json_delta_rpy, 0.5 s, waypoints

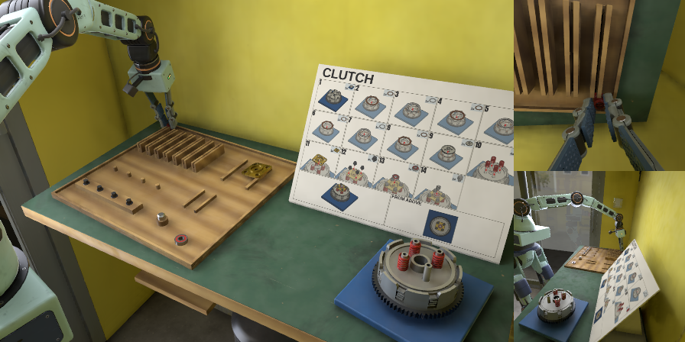R 646 443 48, 23 12 -97, -48 88 0, 16. Base. Camera 8 -545 610, 59 60 -54, 69 -72 -6

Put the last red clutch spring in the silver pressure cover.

{"arm": {"position": {"x": -13.8, "y": -7.8, "z": 39.0}, "rotation": {"roll": 0.1, "pitch": -0.1, "yaw": -0.5}, "grip": 0.07}, "base": {"forward": -0.1, "left": 0.1, "turn_left": 0.0}}
